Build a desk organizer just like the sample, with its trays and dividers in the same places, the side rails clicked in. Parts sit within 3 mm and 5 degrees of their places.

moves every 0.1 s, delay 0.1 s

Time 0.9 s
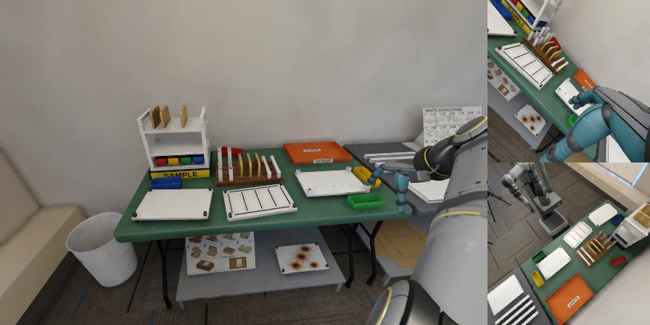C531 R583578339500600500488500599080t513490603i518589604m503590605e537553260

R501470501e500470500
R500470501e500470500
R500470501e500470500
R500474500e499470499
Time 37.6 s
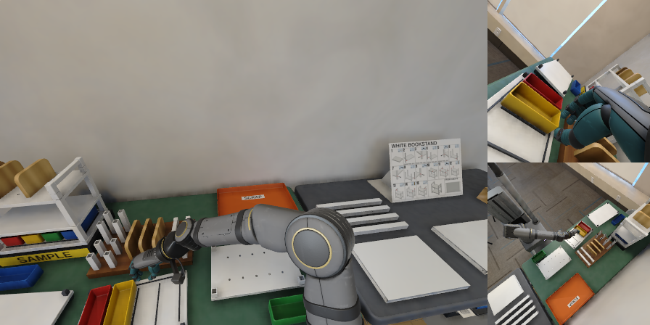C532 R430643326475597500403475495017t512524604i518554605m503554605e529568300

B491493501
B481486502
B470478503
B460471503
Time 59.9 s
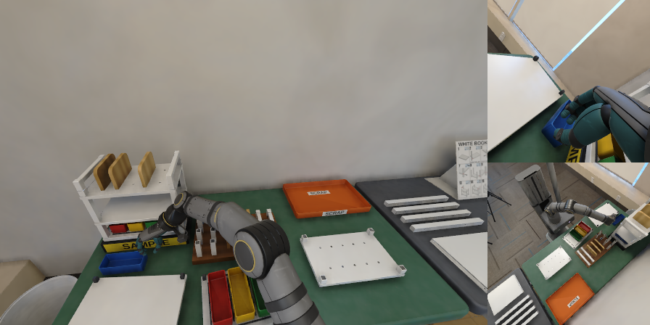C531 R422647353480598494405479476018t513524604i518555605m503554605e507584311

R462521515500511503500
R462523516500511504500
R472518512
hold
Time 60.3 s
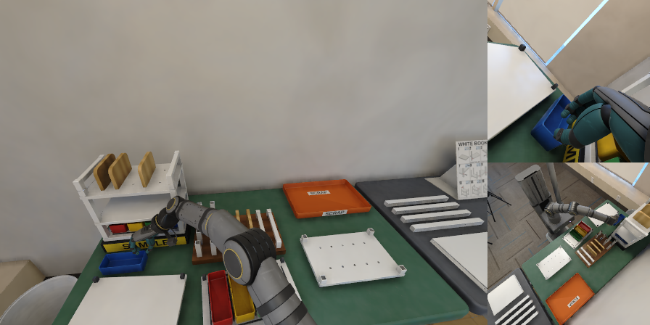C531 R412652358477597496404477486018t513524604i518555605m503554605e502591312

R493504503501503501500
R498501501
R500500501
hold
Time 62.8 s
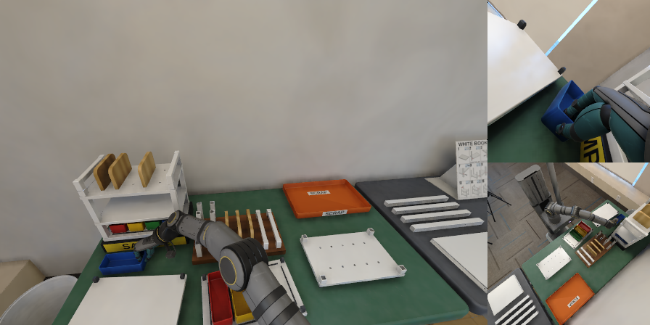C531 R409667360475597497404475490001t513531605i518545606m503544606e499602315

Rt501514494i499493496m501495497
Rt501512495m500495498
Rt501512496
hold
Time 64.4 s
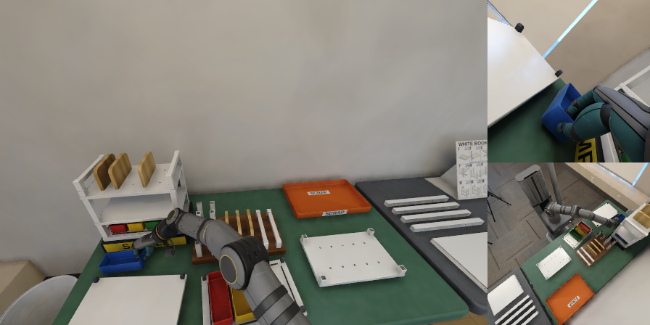C531 R409663359476597498404475490000t513533604i518544605m503544606e499599314

R500457485501517501500
R501459477501524501500m500494496
R503461471501530502500
R507465465501534502500
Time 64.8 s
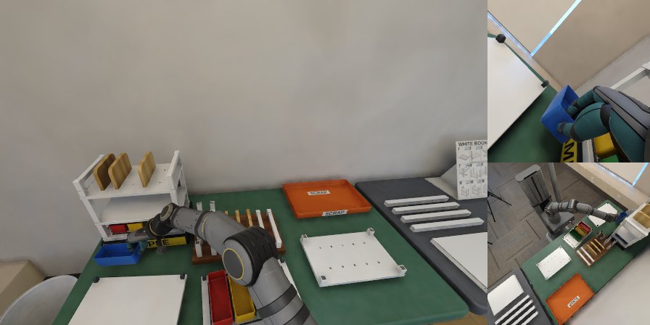C531 R409650356475597502403475504000t513533604i518545605m503544606e502585309

R511472462502535502500
R515481464502533502500
R516489469502529502500
R513494480501520502500
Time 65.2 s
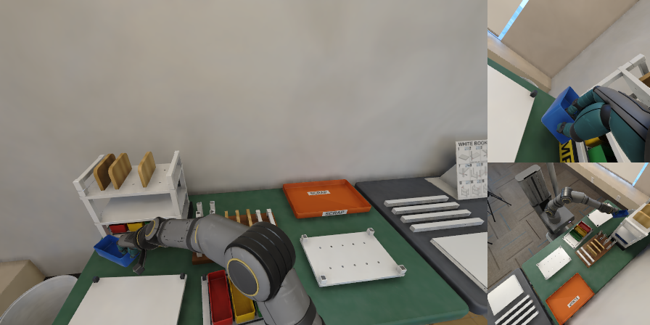C531 R411641346476596512410473535000t513533604i518545605m503544605e505569294

R509497489
R505498496500505501500
hold
hold
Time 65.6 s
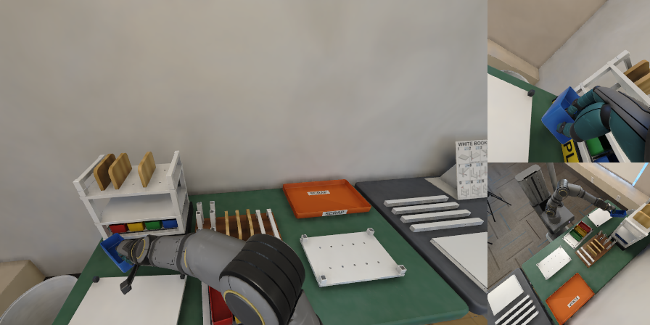C531 R414640341477596517418471550000t513533604i518545605m503544605e505564285

hold
hold
B496496500
B488488500
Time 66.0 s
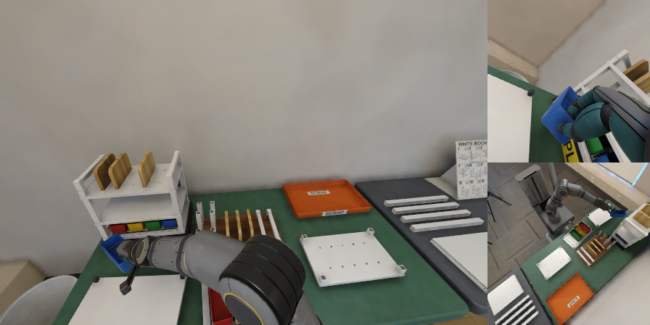C531 R414640341477596517419471550000t513533604i518545605m503544605e505564285

B479477500
R503498499 B470468501
B463461501
B457455501
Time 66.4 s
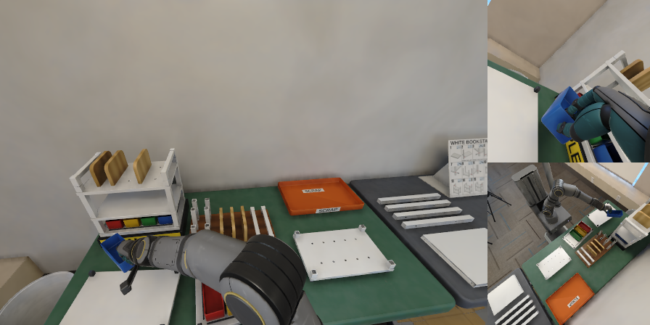C531 R420643341477596516418472550000t513533604i518545605m503544605e512566286

Rt500512495m501495498 B454451501
B452448501
B451448501
B453450501
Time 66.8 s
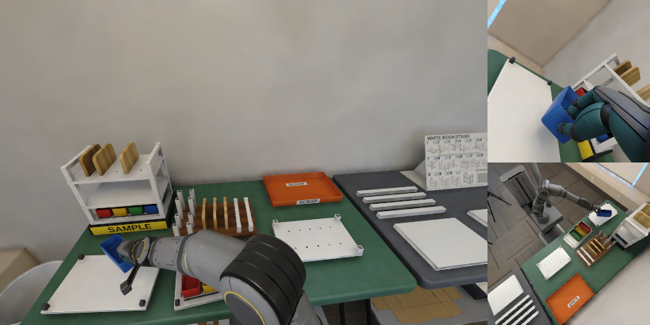C531 R416640339477596516418471549000t513534604i518545605m503544605e508563284

B456454501
B462459501
B468466500
B476475500
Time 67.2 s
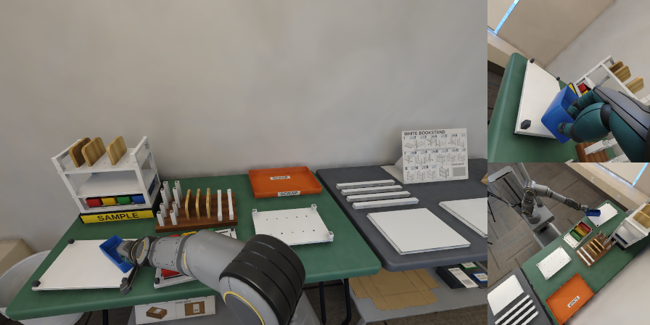C531 R416643337477596517418471549000t512534604i518545605m503544606e508567282

B485484500
R499500501
hold
hold
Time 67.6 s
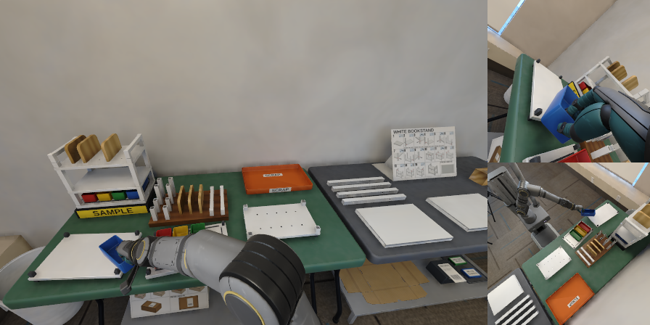C530 R417639339477596517418471549000t512534604i518545605m503544606e508563285

hold
hold
R517498508501505501500
R535497516503511501500
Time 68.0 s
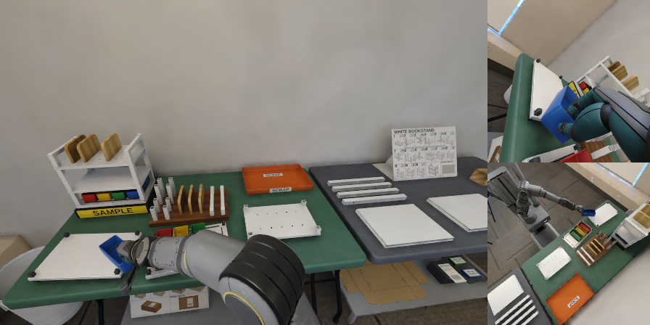C531 R417639339477596517418471549000t512534604i518545605m503544606e508562284

R554497523504518501500
R566498527504522502500t500511496m501493496
R572502528504524502500
R575504528504525502500
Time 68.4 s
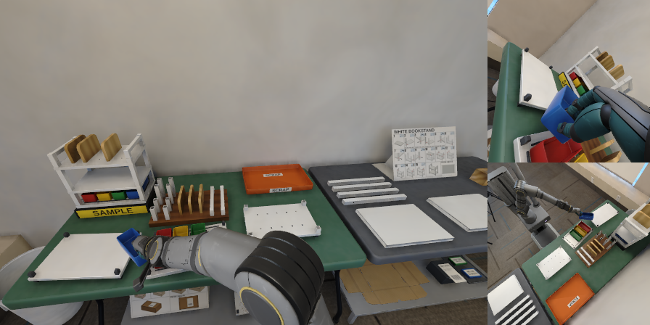C531 R429638344478595523426469559000t512534604i518545605m503545606e514559283

R577507527504526502500
R577508525503526502500
R578510525503527503500
R577510524502527503500
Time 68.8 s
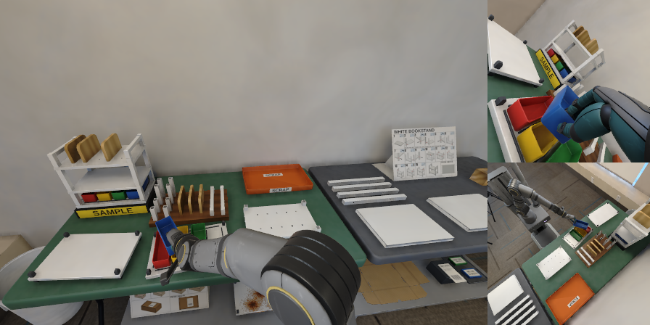C531 R450640353483593531444465575000t512533604i518545605m504544605e522556280

R571510522502525503500
R560509519502522502500
R542506513501515501500
hold
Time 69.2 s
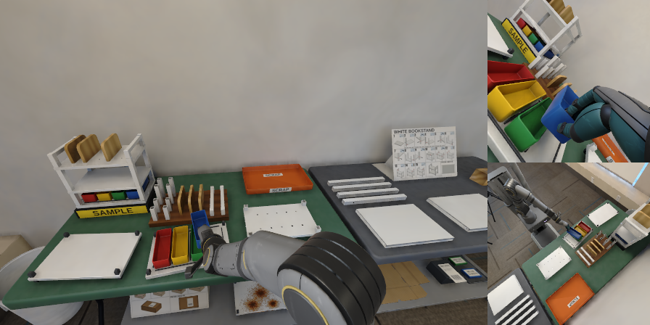C531 R472642360488592537466462586000t512533604i518545605m504544605e526554279

R511501503500504500500
hold
hold
hold
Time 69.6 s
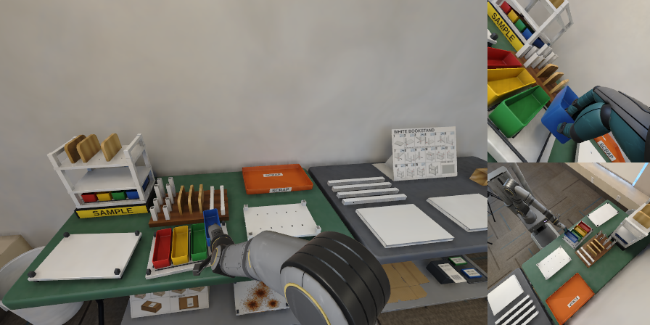C531 R477643361491592538472461588000t512533604i518545605m504544605e526554279

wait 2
R500506501501502500500
R500513501502503500500
R500522501502504500500
R500527501502504500500
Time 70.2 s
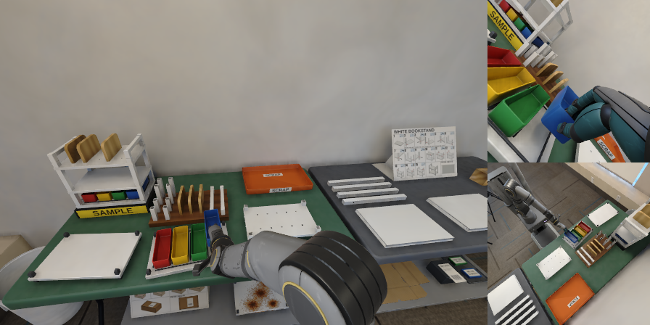C531 R477645361492592538474461588000t512533604i518545605m504544605e525555280

R501530501
R500531500
R501530500
R501527500
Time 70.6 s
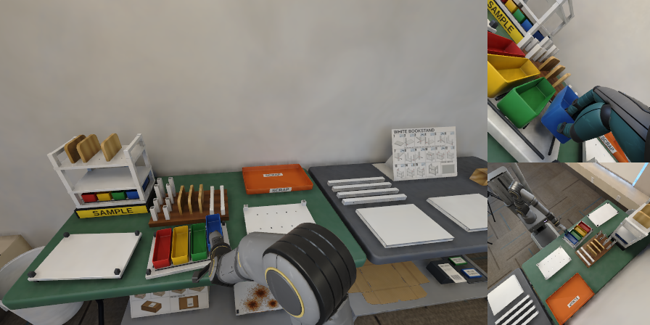C531 R478653362493591540477459588000t512533604i518545605m504544605e521558286

R501521500
R501515500
R501509500
hold
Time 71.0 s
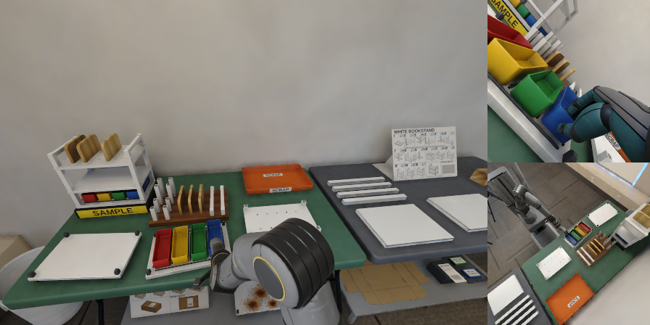C531 R478660362493591540477459588000t512533604i518545605m504544605e518561291

hold
hold
hold
hold
Rt501511496i500493498
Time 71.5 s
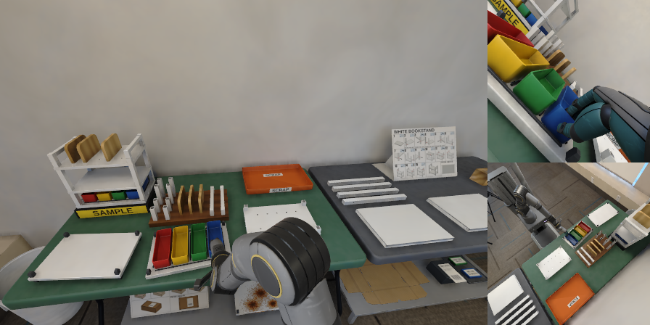C531 R478661362493591540477459588000t512533604i518545605m504544605e518562291

R500501500
hold
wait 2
Rt500506498i499497498m500497498
Rt501500500i499500500m500499500
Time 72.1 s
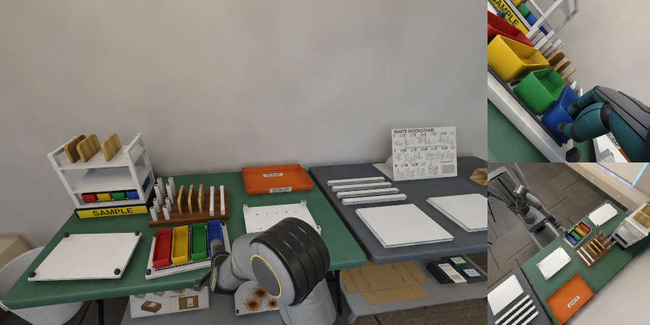C531 R478661362493591540477459588000t513533604i519545605m504544605e518562292

Rt500499500i500501500m500501500
R501501501t500498500i501501500m500501500
Rt500497500i501502500m500502500
R501501501t500497500i500503500m500503500
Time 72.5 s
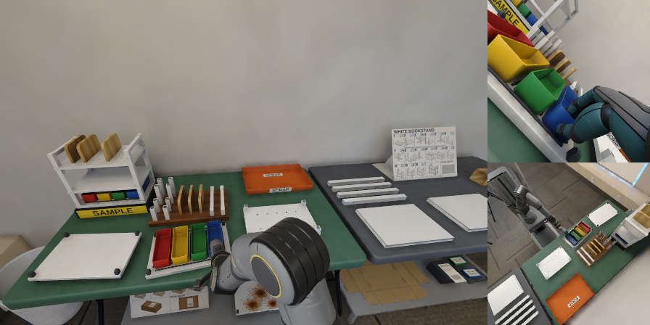C531 R477662362493591540477459588002t513532604i519547606m503546606e517562292

Rt500492500i500508499m500508499
Rt500494501i499507500
Ri499505500m500505500
hold
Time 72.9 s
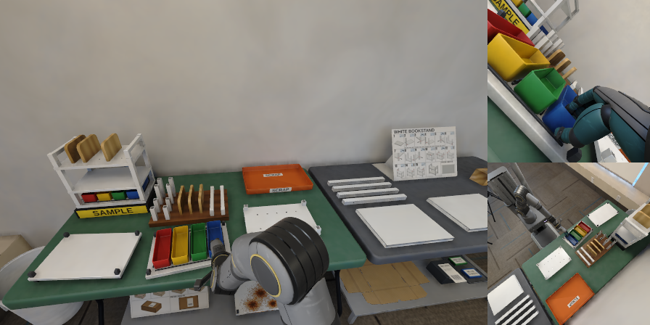C531 R478662362493591540477459588016t513525604i518554605m503553605e517562292

R500494500
R499484500500499500500
R493473500499496499500t500496500i500504500m500505500
R483464501498490498500t500495500i500505500
R468462501496483496500i500504500
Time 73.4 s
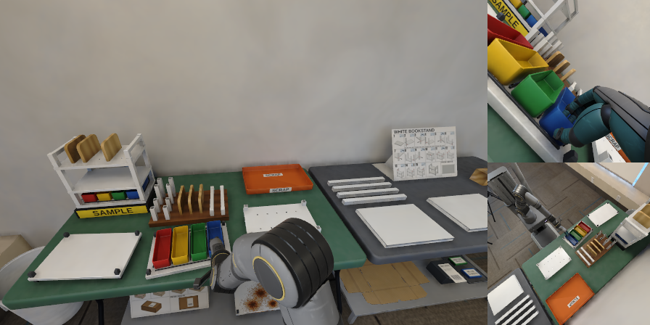C531 R477659362493591540476459588019t513524605i518555605m503555605e519560290

R452464502495474494500
R440468501494468492500
R433471501493465491500
R429475499493463491500
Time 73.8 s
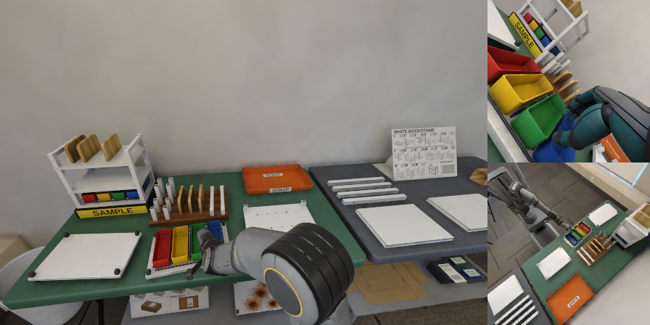C531 R465648362490593534456465583027t512519605i518559605m503559605e521558285

R427478498492463491500
R430481497493464492500
R437485496494468493500
R452489497495475494500
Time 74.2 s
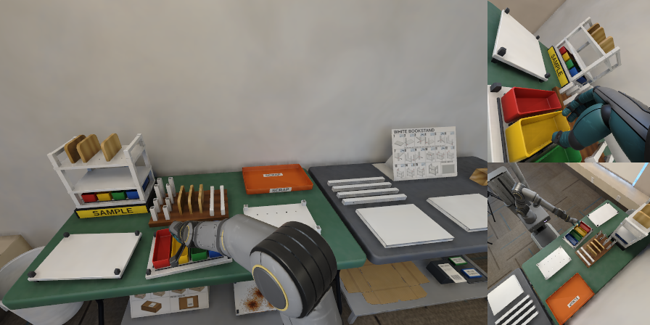C531 R444642361488597523426476563027t512519605i518559605m503559605e517560288

R470493498
hold
hold
hold
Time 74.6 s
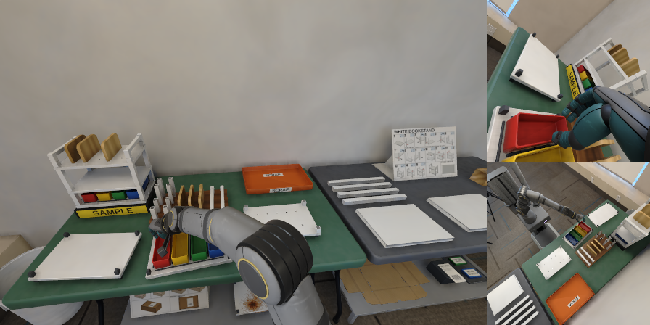C531 R433639360490598517413483547027t512519605i518559605m503559605e513565293

hold
hold
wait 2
B507503500
B519508500
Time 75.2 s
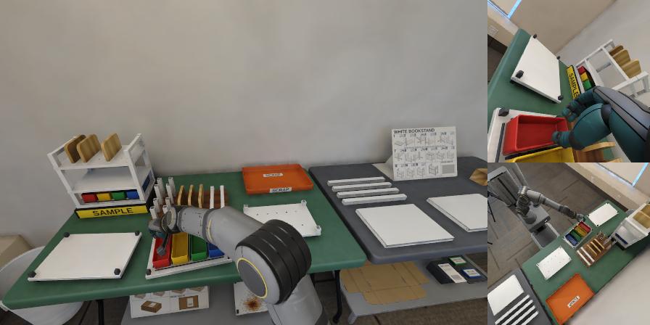C531 R432639360489598516413483546027t512519605i518559605m503559605e513565293

B534514500
B546519500
B555523500
B559526499
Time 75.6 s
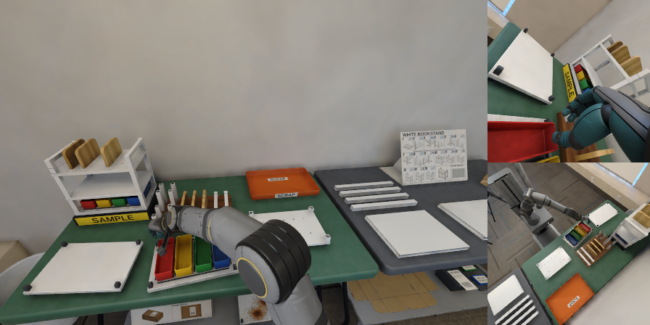C531 R426640362489598516412483545027t512519605i518559605m503559605e509566294

B560526499
B557524499
B550521500
B539516500
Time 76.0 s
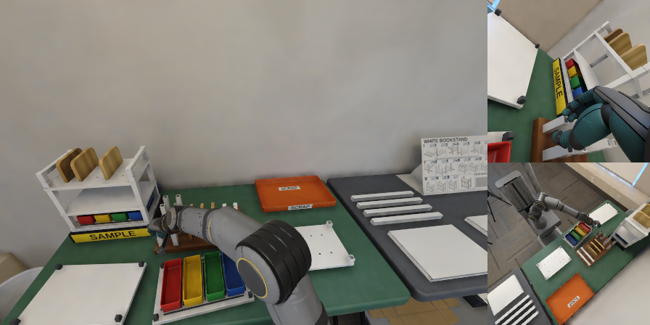C531 R432641367489598516413483546027t512519605i518559605m503559605e514567297

B525511500
B511505500
hold
hold
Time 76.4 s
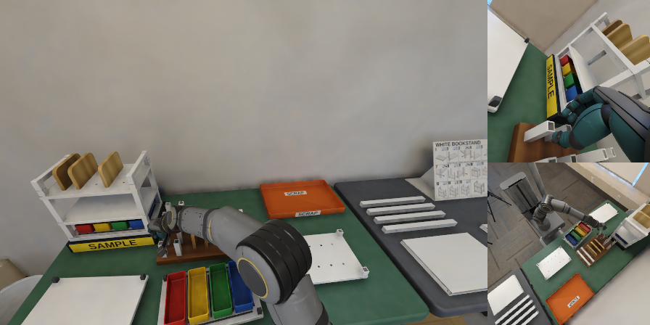C531 R429645358490598516413483547027t512519605i518559605m503559605e509570290

hold
hold
hold
R501499501500499500500
R500500503498492498500
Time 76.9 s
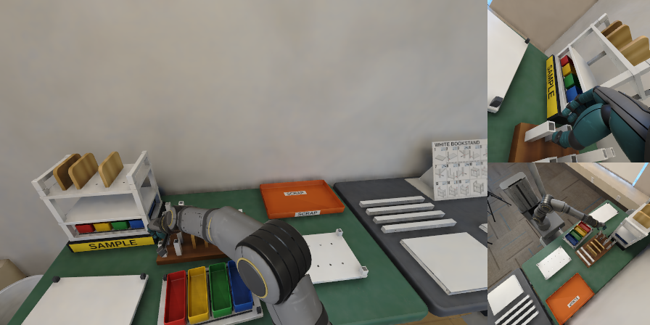C531 R429645359490598516413483547027t512519605i518559605m503559605e509570291

R498500505497483496500
R496500508495474494500
R494499509493468493500
R494498508493466492500
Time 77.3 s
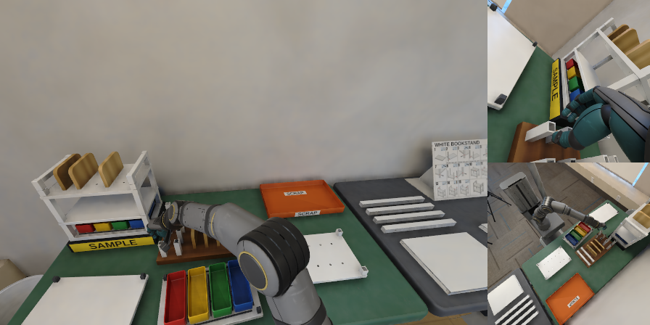C531 R428645360491599513408487536027t512519605i518559605m503559605e510573296

R494498506493466492500
R495499504494469493500
R496499501495474494500
R498500500496483496500
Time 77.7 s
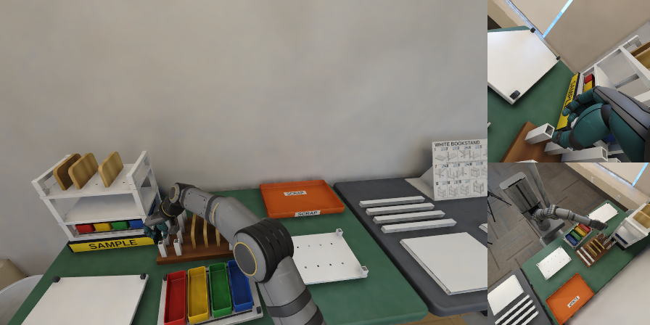C531 R426644361496600504400496504027t512519605i518559605m503559605e507584305

hold
hold
hold
hold
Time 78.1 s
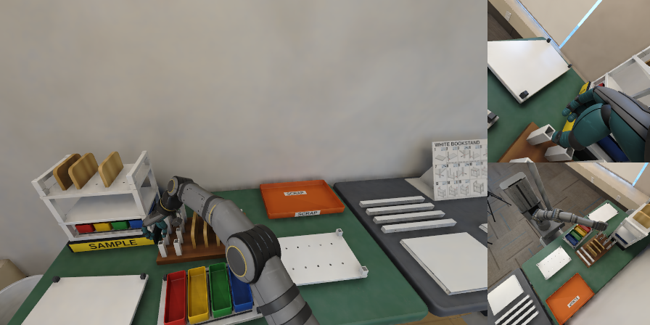C531 R426645361500600500401500489027t512519605i518559605m503559605e503591309

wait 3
R501498500
hold
hold
R502509501500499500500
R503519501
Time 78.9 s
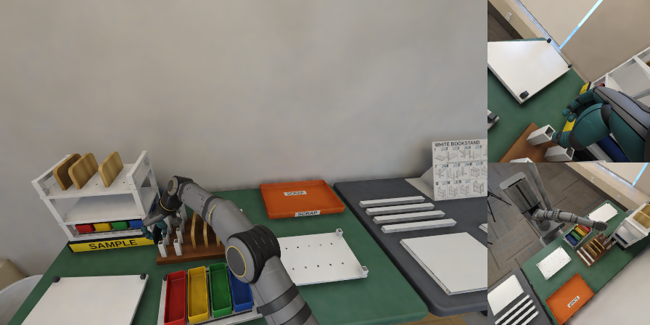C531 R425644361500600500401500489027t512519605i518559605m503559605e503592309

R503528501
R503530501
R502527500
R502522500
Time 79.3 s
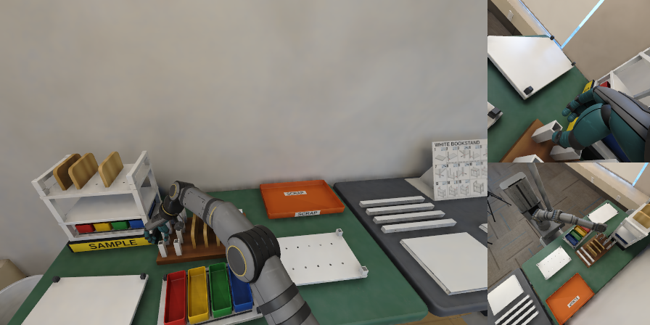C531 R426651361500600500401500488027t512519605i518559605m503559605e503593310

R501514500
hold
R501503500
Rt500506500i500497500m500497500
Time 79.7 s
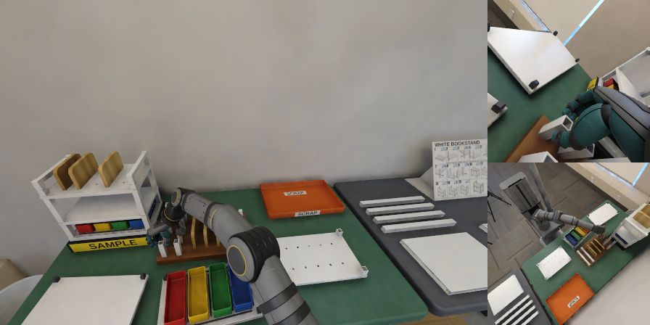C531 R426656361500600500401500488027t512519605i518559605m503559605e503594310

Rt500508500i500495500m500495500
Ri500495500m500495500
Rt500507500i500495500m500495500
Rt500504500i500495500m500494500
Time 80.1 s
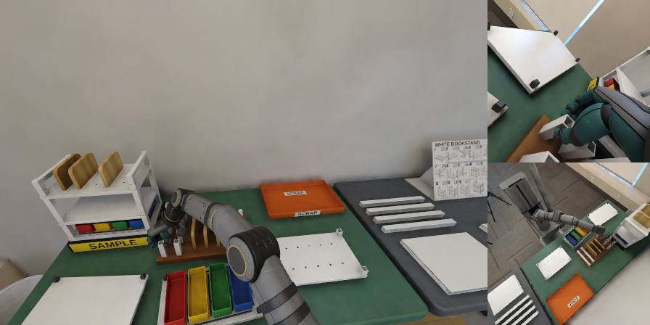C531 R426657361500600500401500488017t513525605i518555605m503555605e503595311

Rt500504498i500498499m500499499
Rt501511496i500495498m500498498
Rt502517494i499492497m500496498
Rt502518494i499490497m500494498
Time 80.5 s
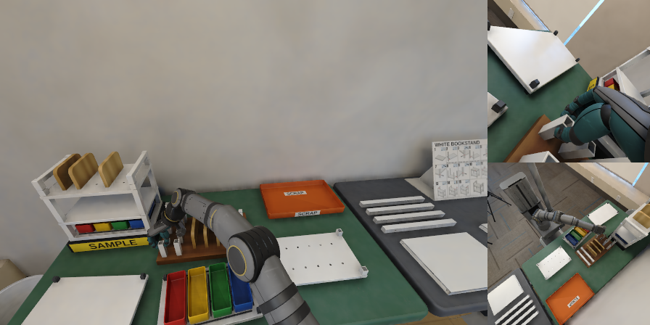C531 R426657361500600500401500488014t513527605i518554605m503554605e503595311

hold
Rt501516495i500489497
hold
Ri500489496
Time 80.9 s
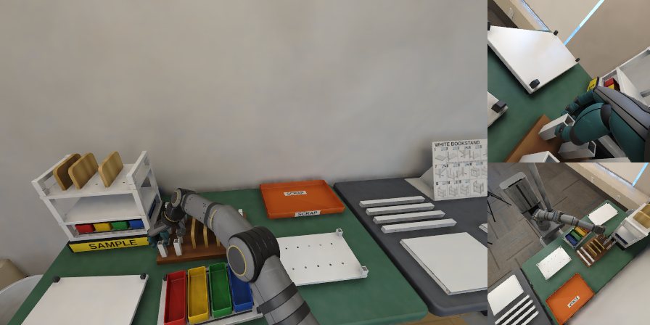C531 R426657361500600500401500488013t513528604i517554605m503554605e504595311

hold
hold
R501489500
R501479498
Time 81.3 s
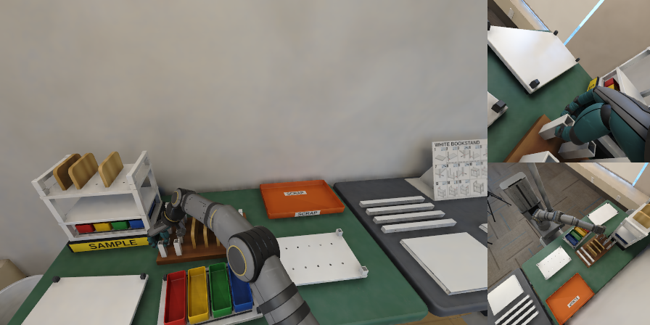C531 R426657361500600500401500488013t512528605i518553605m503554605e504595311

R503470491500499499500
R506468480500498499500
R512474465500495499500
R517481453500494500500
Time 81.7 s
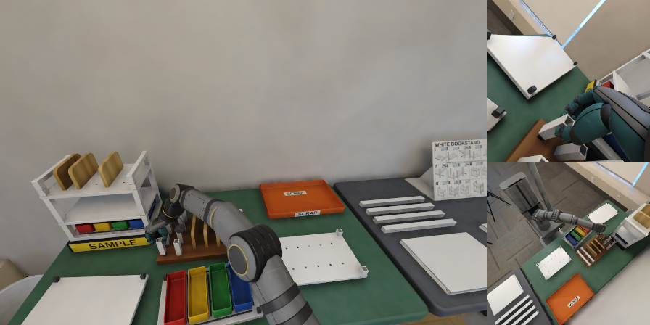C531 R427650359500600500401500487013t512528605i518553605m503554605e504591309

R521490448500493500500
R521495451500494500500
R517499465500495500500
R511500479
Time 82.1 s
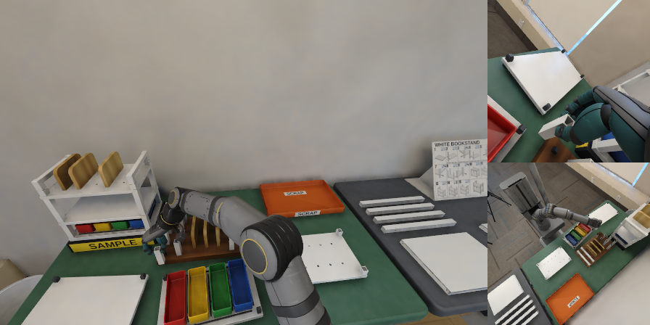C531 R431646346500600501402500481013t512528605i518553605m503554605e511577302

hold
hold
hold
R501499500499500500500
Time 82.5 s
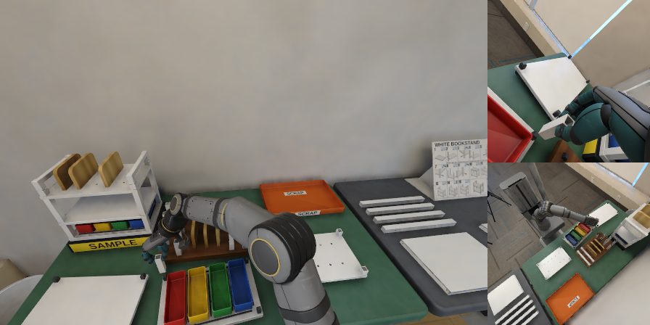C531 R434646341500600501402500479013t512528605i518553605m503554605e514574299

hold
hold
hold
R500501500
R500504500
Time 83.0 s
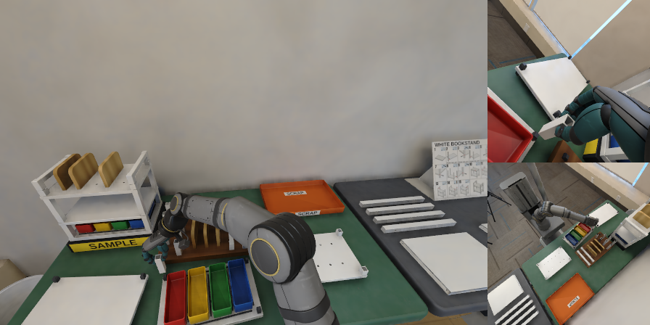C531 R434646341500600500402500479013t512528605i518553605m503554605e514574300

R500506500
R501507500501500501500
R501508500
R502508500
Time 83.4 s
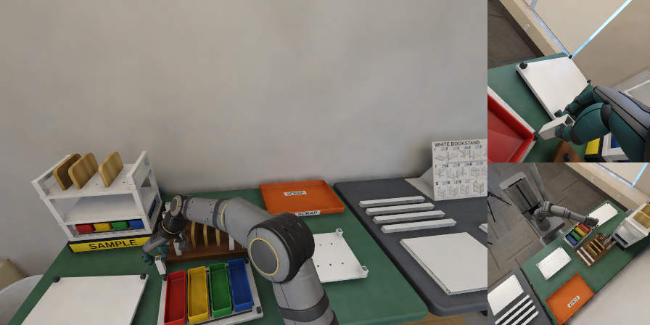C531 R434648340500600500402500479013t512528605i518553605m503554605e514574300

R501508499
R501508499
R501507500500500501500
R501507500
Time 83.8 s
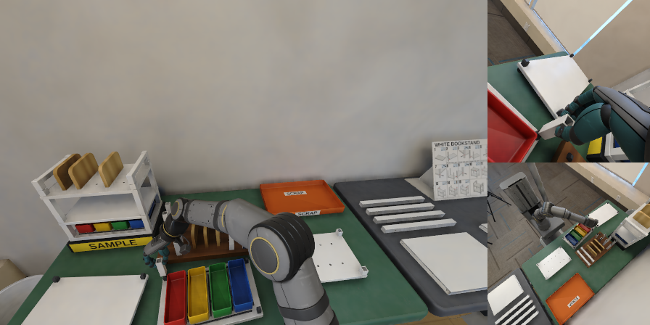C531 R434650340500600501402500479013t512528605i518553605m503554605e514575300

R501507500
R501508500
R501508500
R501508500
